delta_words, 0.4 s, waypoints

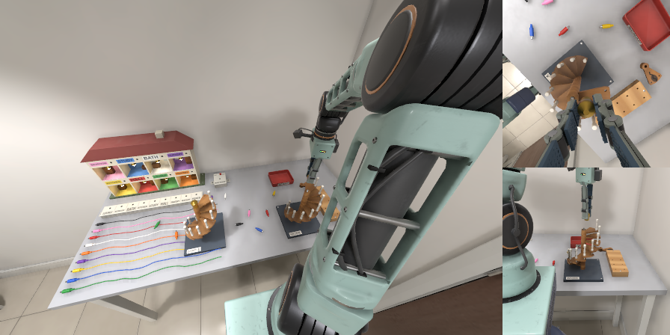R 232 461 466, 1 100 0, 20 -1 98, 23. Base. Camera 729, 0 67 74, 100 0 0

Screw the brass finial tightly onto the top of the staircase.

R left 6 down 15 near 25 ccw 2 close 23 B500500500
